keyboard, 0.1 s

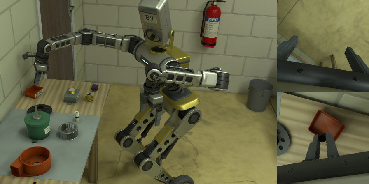R -513 947 1705, -26 96 -11, -38 0 92, 16. L 87 844 1260, 0 100 0, 50 0 -87, 110. Base. Camera 1028, 2 50 87, 100 -5 0

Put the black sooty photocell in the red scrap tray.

R> a2 f1 x16
